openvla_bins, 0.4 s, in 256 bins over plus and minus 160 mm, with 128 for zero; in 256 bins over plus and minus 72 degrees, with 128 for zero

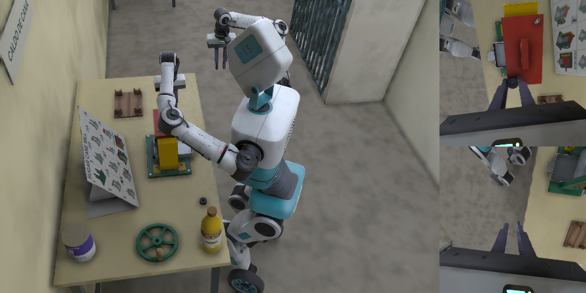R 3 -384 1941, -3 68 73, -99 9 -13, 24. L -218 -176 1829, -4 68 73, -97 14 -18, 28. Base. Camera 2251, 4 -68 -73

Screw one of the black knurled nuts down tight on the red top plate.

128 128 128 128 128 128 48 128 128 128 128 128 128 77 128 128 128
